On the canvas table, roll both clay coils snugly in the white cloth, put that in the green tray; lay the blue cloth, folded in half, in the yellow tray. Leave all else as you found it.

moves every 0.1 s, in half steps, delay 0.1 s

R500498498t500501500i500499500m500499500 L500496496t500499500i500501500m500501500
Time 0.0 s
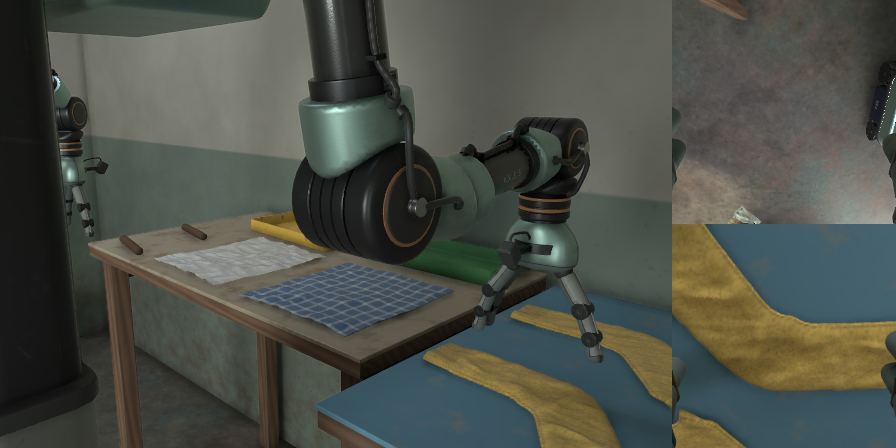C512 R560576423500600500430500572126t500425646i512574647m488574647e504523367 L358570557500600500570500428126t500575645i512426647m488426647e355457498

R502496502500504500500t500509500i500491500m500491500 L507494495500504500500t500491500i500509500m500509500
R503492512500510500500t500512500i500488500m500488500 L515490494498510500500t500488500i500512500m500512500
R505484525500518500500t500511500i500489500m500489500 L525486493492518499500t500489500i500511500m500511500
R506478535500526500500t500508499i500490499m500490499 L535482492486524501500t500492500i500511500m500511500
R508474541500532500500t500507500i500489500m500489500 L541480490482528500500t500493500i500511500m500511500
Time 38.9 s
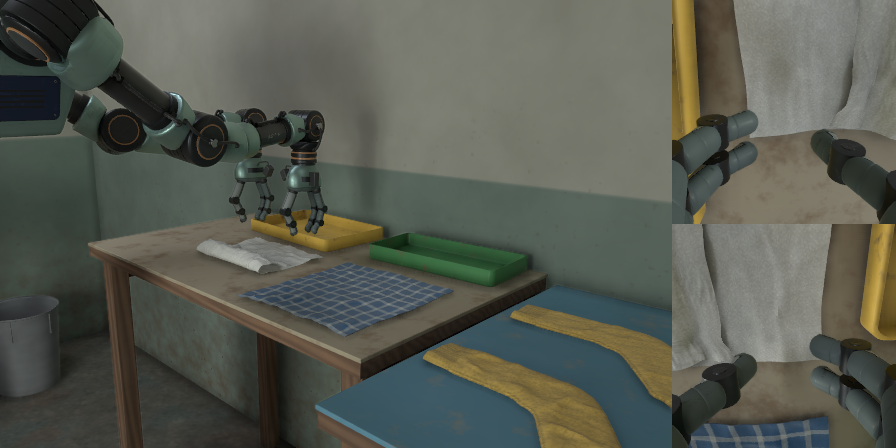C512 R479578582497600497573504568035t500473645i512525647m488525646e433520520 L444578619500600494426496432035t500526645i512475647m488475647e378522579

hold
hold
hold
hold
R498516498502498498500 L498516498504498500500
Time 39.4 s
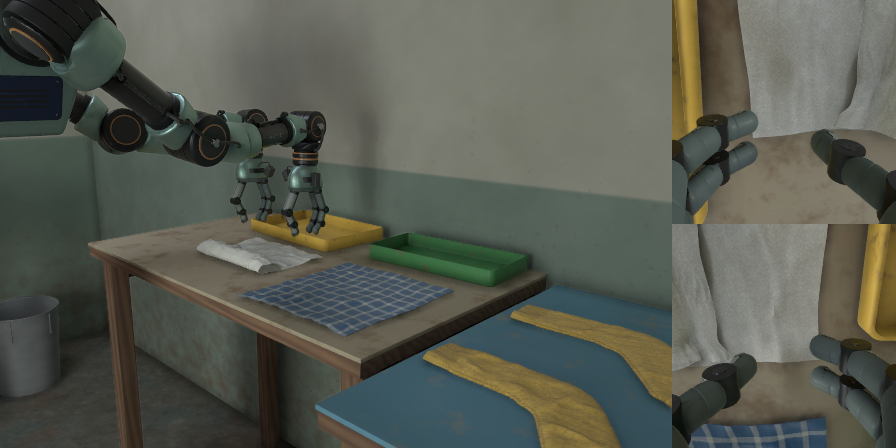C512 R479578583497600497573504568035t500473645i512525647m488525646e433520520 L445578620500600494427496432035t500526645i512475647m488475647e378522579

R500536496502496496500 L498536496506496499500
R501554494502496496500 L499554494508496499500
R500556496504496496500 L499558494508496499500
R500548498504498496500 L498548496506498501500
R498534498 L498532498
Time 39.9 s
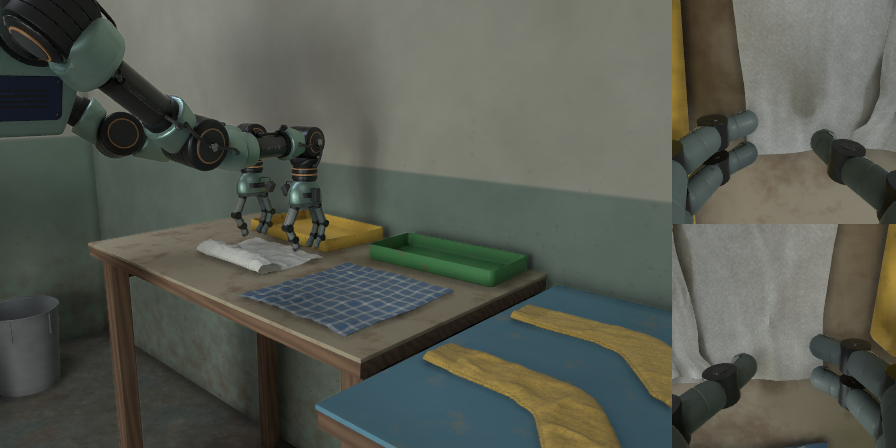C512 R480588582499600499572501570035t500473645i512525647m488525646e433522519 L445588619500600499428499430035t500526645i512475647m488475647e377524577

R498516498 L498516500
hold
hold
L496504498i500499500
Rt500504500i500497500m500497500 Lt500496500i500504500m500504500
Rt500505500i500496500m500496500 Lt500495500i500505500
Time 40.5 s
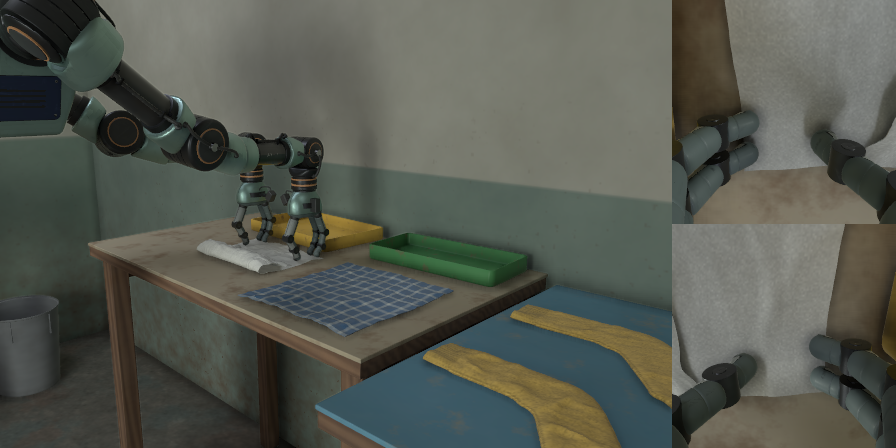C512 R480593583500600501571499570034t500474645i512524646m488525646e433522519 L445592619500600500429501430034t500526645i512476646m488476646e377523578

Lm500505500
Rt500505500i500495500m500496500 Lt500495500i500505500m500505500
Rt500505500m500496500 Lt500495500i500505500m500505500
Rt500505500i500495500m500496500 Lt500495500i500505500m500505500
Rt500505500i500495500m500496500 Lt500494500i500505500m500505500
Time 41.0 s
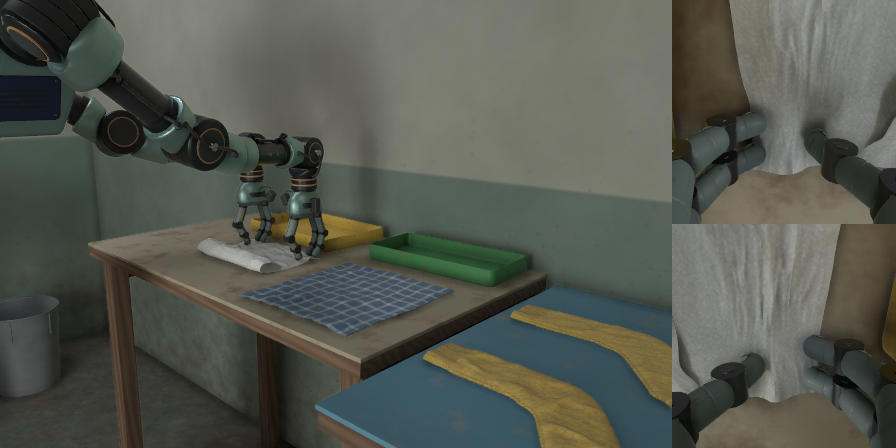C512 R480592583500600501571499570024t500479646i512520646m488520646e433522519 L445592619500600500429500430024t500522646i512481647m488481647e377523578

Rt500505500m500496500 Lt500494500i500505500m500505500
Rt500505500i500495500m500496500 Lt500499500i500505500m500505500
Rt500506500i500495500m500496500 Li500505500m500505500
R500504498i500495500m500496500 Li500505500m500505500
Rt500506499i500495500m500496500 Li500505500m500505500
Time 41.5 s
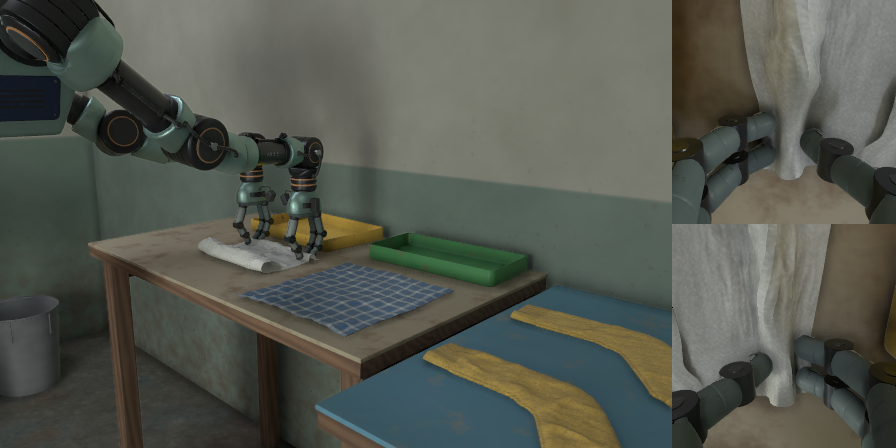C512 R480592582500600500571500570013t500484646i512514647m488515646e433522519 L445592619500600500428500430015t500520646i512488647m488488647e378523578

Rt500507499i500495500m500496500 Li500506500m500505500
Ri500495500m500496500 Li500506500m500505500
Rt500506500i500495500m500495500 Li500506500m500505500
Rt500506500i500494500m500495500 Li500506500m500506500
Rt500502499i500494500m500495500 Li500506500m500506500
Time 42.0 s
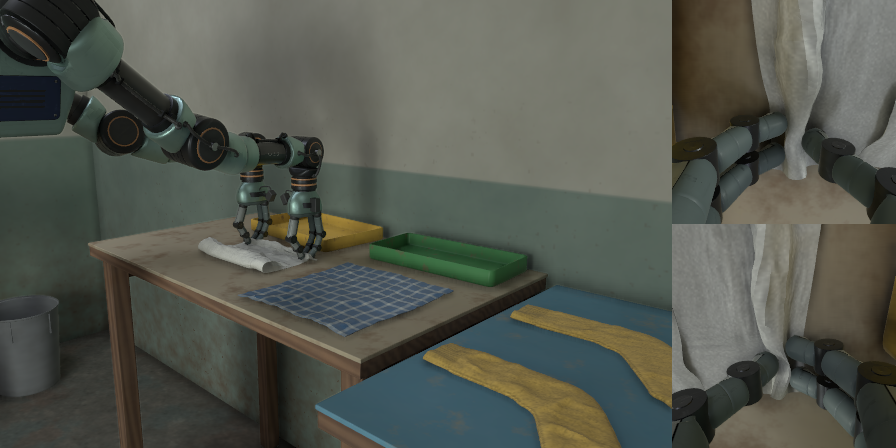C512 R480592582500600500571500570003t500488646i512508647m488510647e433522519 L445592619500600500429500430009t500520646i512494647m488495647e378523578

Ri500494500m500495500 Lt500494498i500504498m500503498
Ri500493499m500495500 Lt500487496i500508496m500507496
Rm500495500 Lt500481493i500512494m500511494
Rt500503499i500498499m500499500 Lt500482493i500512494m500511495
Rt500510496i500494497m500495497 Lm500508496
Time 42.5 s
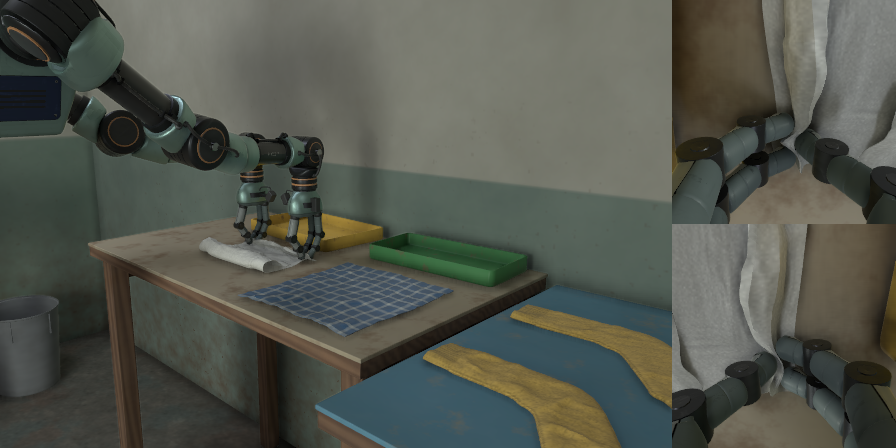C512 R480592583500600501571499570000t500487646i512503647m488504647e433522519 L445593619500600500429500430000t500515645i512498646m488501644e378523578

Rt500516493i500490495m500490495
Rt500519491i500487494m500488494
hold
Ri500488494
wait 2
R495486493498500504500 L491486493496500500500
R489470487495500506500 L485468488490500501500
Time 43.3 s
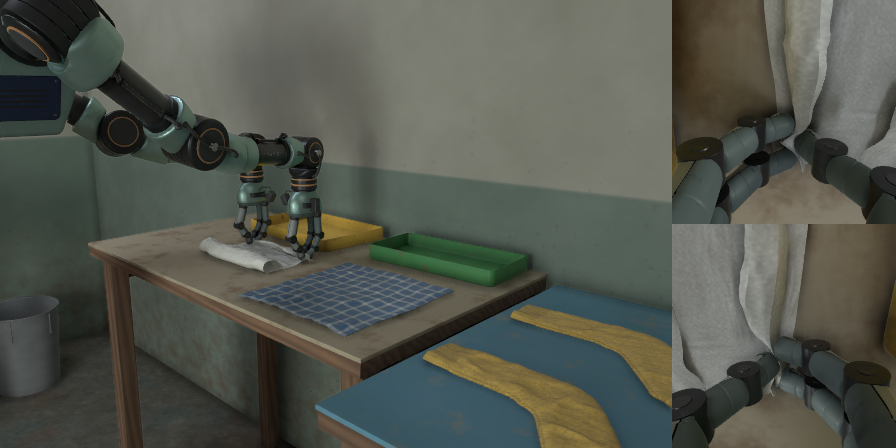C512 R480592583500600500571500570000t500488646i512502646m488503646e433522519 L445593619500600500429500430000t500515645i512498646m488502644e378523578

R486452482493500507500 L481450486488500501500
R480444480495500512500 L476444481486500499500
R473444471503500514500 L465446472483500492500
R464452460512500517500 L457452465479500486500
R457466451522502518500 L452466459478498480500
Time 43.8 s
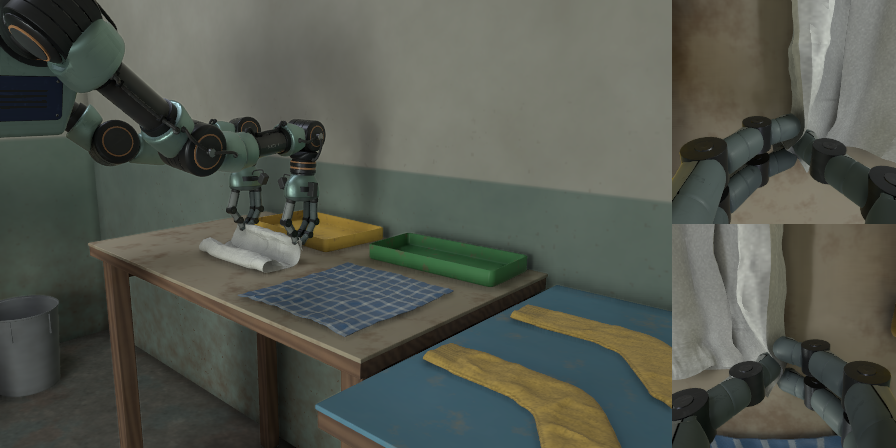C512 R476581578491600498571508570000t500490645i512501646m488502646e431526517 L440581615503599489429494430000t500514644i512502644m488501645e373529575

R453472447530502517500 L447472454478498476500t500487494
R448480444533500516500 L441480449481498474500
R444484442531500513500 L439484447483500474500
R444498442523502510500 L441498448486500478500
R447512446515502510500 L445512448490500485500
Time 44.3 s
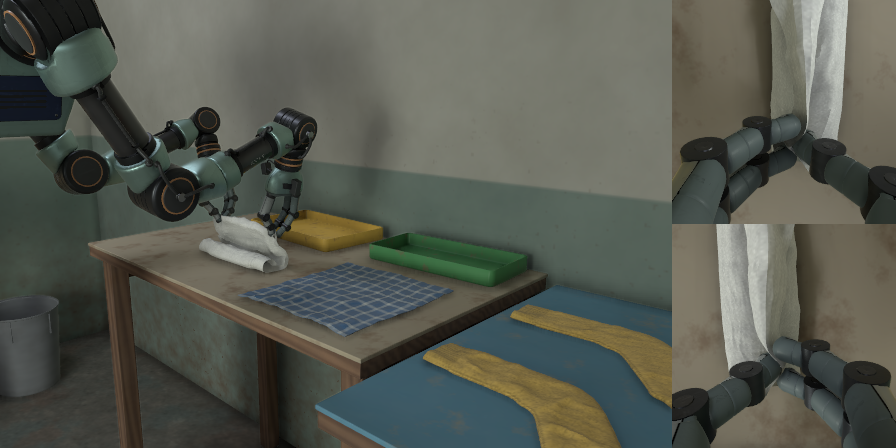C512 R463575566478595522571500570000t500490645i512501646m488502646e421543500 L427575602524593472428498430000t500513644i512502644m488501645e356544568

R453528451505500509500 L449528452495500491500
R458536457497498508500 L456536459496500496500
R462540464493500507500 L462540462496500498500
R467538468493500505500 L465540468498500498500
R473538473 L470538475
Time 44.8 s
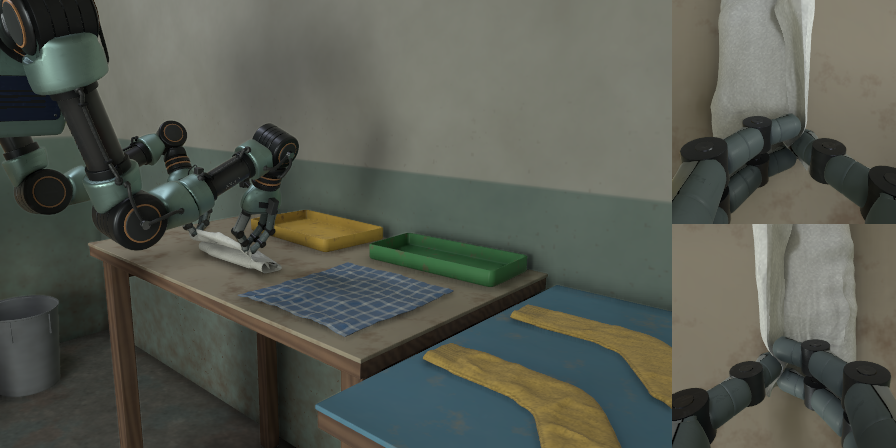C512 R451581554471592527571502570000t500490645i512501646m488502646e411551487 L415581590532589468429500430000t500513644i512502644m488501645e341552557

R480530480498500500500 L480530482
R489516489 L489516489
R494506495
L498500500
hold
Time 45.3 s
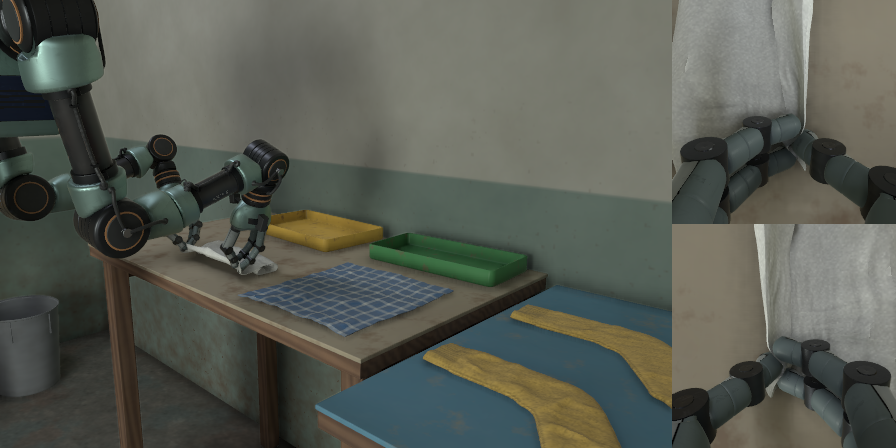C512 R446588549471592525572504570000t500490645i512501646m488502646e406553483 L411588586532589468429500430000t500513644i512502644m488501645e336554551

hold
R500496498t500508496i500498498m500498498 L498496498t500494497i500499499m500499499
R500494498t500490500i500516501m500516501 L498494498t500508500i500480502m500481502
R500484498504500498500t500477500i500524500m500528501 L498484500498500498500t500520501i500468502m500472502
R500474500508500497500t500473501i500530501m500530501 L498474502496500498500t500523502m500468502
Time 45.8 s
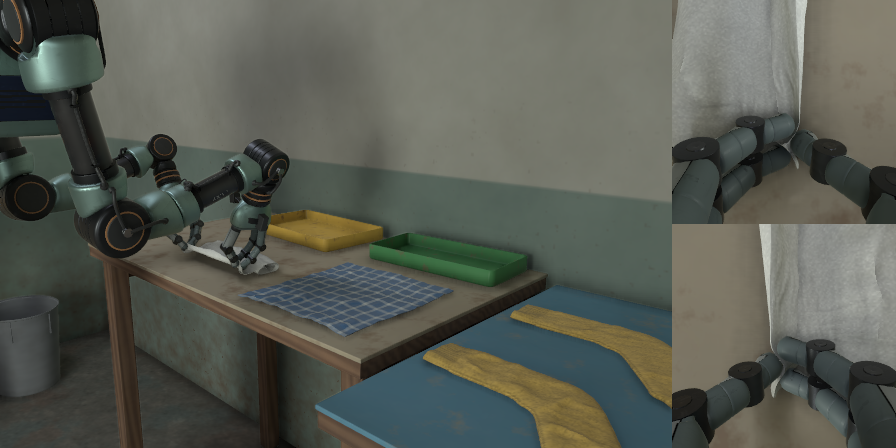C512 R447588549471592525572504570003t500488645i512508646m488508646e406553483 L411588586532589467429500430005t500515644i512494645m488493645e336554551

R502466504508500497500t500482500i500522500 L501466506496500498500i500478501
R509464509509500495500m500510500 L509464511496500500500t500507500m500488500
R520472516505500494500t500498500 L518472520500500504500t500502500i500494500
R530482521498500496500 L523484529503500506500
R535492526494500497500 L527492533505500509500
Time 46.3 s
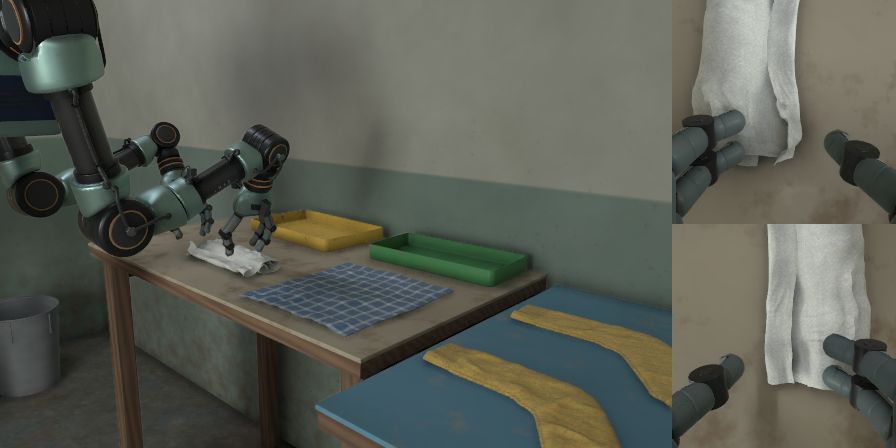C512 R450580552474592530572497570052t500465645i512534646m488534647e408552484 L413580590532588466429499430052t500535645i512466647m488466647e339553556

R533496526492500497500 L527496533505500511500
R532498523492500497500 L527498531505500511500
R526498521494500497500 L521498526505500509500
R515498512 L511498513
L504496502
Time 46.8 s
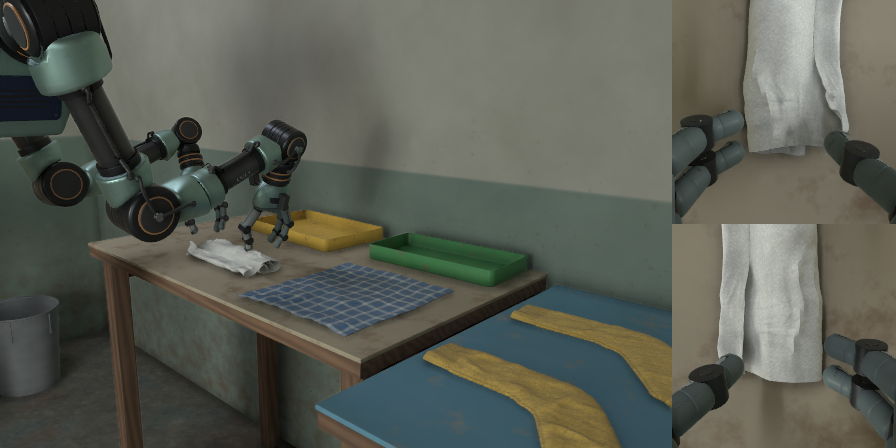C512 R458580559476594525571500570052t500465645i512534646m488534647e416548492 L420580598524592469429495430053t500535645i512466647m488466647e349549564

R498498498500500500500
hold
L498500500
R500498500
hold
